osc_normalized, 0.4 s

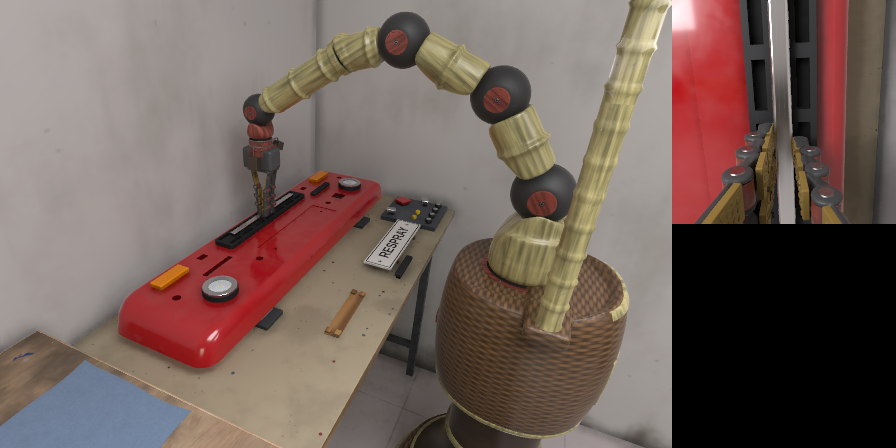R 733 10 930, -1 0 -100, 100 0 -1, 14. Base. Camera 69 958 1471, 37 -81 -46, -90 -43 3

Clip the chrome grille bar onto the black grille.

[-0.002, 0.000, 0.027, 0.000, 0.000, 0.000, 1.00, 0.000, 0.000, 0.000]
